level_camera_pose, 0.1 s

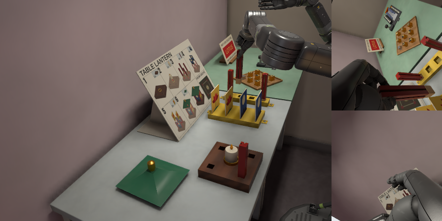R 474 234 1360, -62 -3 -78, -78 -3 62, 96, tips 15 -12 123, 21 106 124, 4 106 125, -13 107 122, -28 104 102. L 299 430 1217, -41 88 24, -49 0 -87, 7, tips 15 -32 124, 15 -63 125, 6 -45 63, -10 -42 56, -22 -42 51. Base. Camera 725, -5 49 87, 100 9 0
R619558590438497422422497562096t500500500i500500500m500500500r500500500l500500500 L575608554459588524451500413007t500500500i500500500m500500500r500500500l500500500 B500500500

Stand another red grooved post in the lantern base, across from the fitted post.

L570606542459588523451500413000t506460478i509540476l501501501
